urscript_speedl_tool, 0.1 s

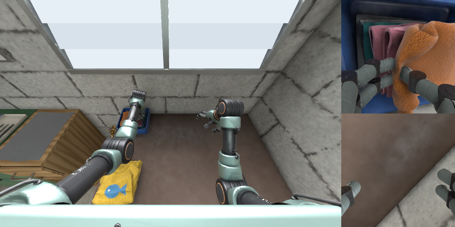R 208 547 379, -10 94 34, -69 -31 65, 99, tips 0 -58 146, 12 58 146, -12 58 147. L -242 659 517, -27 96 12, -96 -27 -2, 3, tips 0 9 143, 12 -11 145, -12 -11 146. Base. Head 0 50. Camera 768, 0 77 64, 100 0 0

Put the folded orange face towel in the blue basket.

speedl(in_tool([0.000, 0.000, 0.000, 0.00, 0.00, 0.00]), a=5) # right
rq_move(54) # right
set_thumb([0.000, 0.000, 0.000]) # right
set_index([0.000, 0.000, 0.000]) # right
set_middle([0.000, 0.000, 0.000]) # right
speedl(in_tool([-0.003, -0.027, 0.002, 0.00, 0.00, 0.00]), a=5) # left
rq_move(255) # left
set_thumb([0.000, 0.000, 0.000]) # left
set_index([0.000, 0.000, 0.000]) # left
set_middle([0.000, 0.000, 0.000]) # left
set_base([0.000, 0.000, 0.00])
set_head([0.00, 0.00])
